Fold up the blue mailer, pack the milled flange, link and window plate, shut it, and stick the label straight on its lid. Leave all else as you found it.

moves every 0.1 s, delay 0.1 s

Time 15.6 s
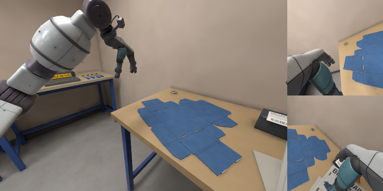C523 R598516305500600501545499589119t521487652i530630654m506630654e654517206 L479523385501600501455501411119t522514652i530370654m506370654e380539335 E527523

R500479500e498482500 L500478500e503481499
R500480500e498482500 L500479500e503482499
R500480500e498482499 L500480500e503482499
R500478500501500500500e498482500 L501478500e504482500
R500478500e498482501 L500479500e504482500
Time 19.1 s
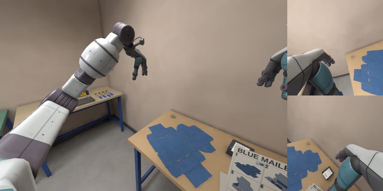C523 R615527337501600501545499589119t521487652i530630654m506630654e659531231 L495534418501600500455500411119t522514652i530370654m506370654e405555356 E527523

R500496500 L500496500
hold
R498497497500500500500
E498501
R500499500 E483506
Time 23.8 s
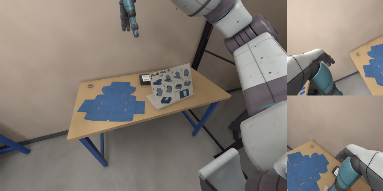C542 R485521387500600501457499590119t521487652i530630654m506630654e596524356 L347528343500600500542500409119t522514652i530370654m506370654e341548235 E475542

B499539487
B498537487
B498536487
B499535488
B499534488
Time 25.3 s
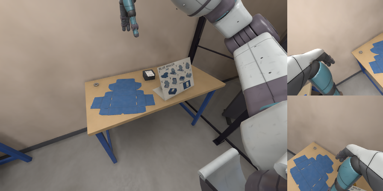C542 R485520387500600501457499590119t521487652i530630654m506630654e596524356 L347528343500600500542500409119t522514652i530370654m506370654e340548235 E475542

B500508497
B500505498
hold
hold
hold
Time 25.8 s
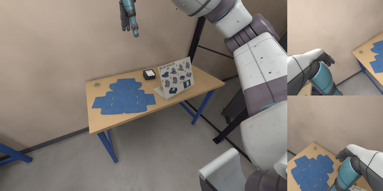C542 R485520387500600501457499590119t521487652i530630654m506630654e596524356 L347528343500600501542500409119t522514652i530370654m506370654e341548235 E475542

hold
hold
hold
hold
hold
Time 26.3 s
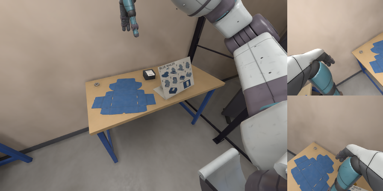C542 R485520387500600501457499590119t521487652i530630654m506630654e596524356 L347527343500600501542500409119t522514652i530370654m506370654e341548235 E475542

R498501500499500501500
R496503499499499503500
R494504498499499504500
R492505497498499505500e503502499
R490505497497499506500e505501498
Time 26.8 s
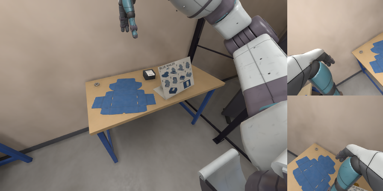C542 R483522387496600499457499590119t521487652i530630654m506630654e596525356 L347527343500600500542500409119t522514652i530370654m506370654e341548235 E475542

R488506496497498507500e505503498
R487507495496498508500e506505498
R486508494495498510500e507506498
R484508493494498511500e508507498
R483508492493499512500e507508498
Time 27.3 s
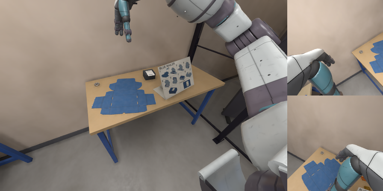C542 R476525384484598492454499589119t521487652i530630654m506630654e599527355 L347528343500600501542500409119t522514652i530370654m506370654e341548235 E475542

R482507490492499513500e507509498
R481507488491498515500e509510497
R481506487490498516500e509511497
R481503487488499517500e511509496
R481502486487500517500e512508495
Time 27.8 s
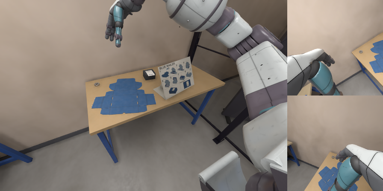C542 R465528378462590477451501587119t521487652i530630654m506630654e602531354 L347528343500600500542500409119t522514652i530370654m506370654e341548235 E475542

R482501485486500518500e512511495
R484497485484500519500e513512494
R485496487483501520500e513513494
R487492488482502521500e513512494
R489490489480502521500e512512494
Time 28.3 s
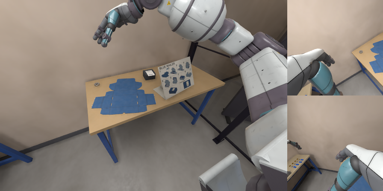C542 R454526369436564457450508586119t521486652i530630654m506630654e608536352 L347528343500600501542500409119t522514652i530370654m506370654e341548235 E475542

R490487491477503522500e512513494
R490483493472503523500e509514495
R488481496465503524500e504517498
R485477502458503525500e495521503
R483475511450502526500e488526506
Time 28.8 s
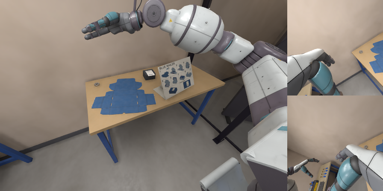C542 R448516364419510443447528580119t521486652i530630654m506630654e612542350 L347527343500600501542500409119t522514652i530370654m506370654e341548235 E475542

R484479522443502526500e482531508
R488485534439502526500e481534507
R492497544437501526500
R497509552435501526500
R500525558434502525500
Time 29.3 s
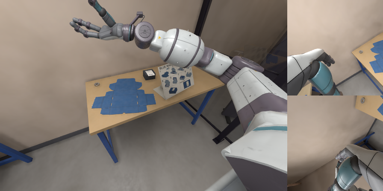C542 R441503379432429481427560532119t521486652i530630654m506630654e603559353 L347528343500600500542500409119t522514652i530370654m506370654e341548235 E475542

R502542560434503525500
R505555559435504525500e481538498
R509559556438507526500e482533498
R514548550445510526500e483524499
R520530542453512525500e484514501
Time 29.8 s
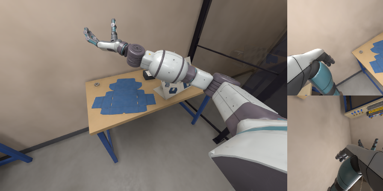C542 R445525414469440574405524480119t521486652i530630654m506630654e593578353 L347528343500600500542500409119t522514652i530370654m506370654e341548235 E475542

R526508536461514524500e486503504
R530494531466515522500e486494507
R531487526470516521500e486490508
R530487519472516521500e486488508
R528491513473515520500e487489508
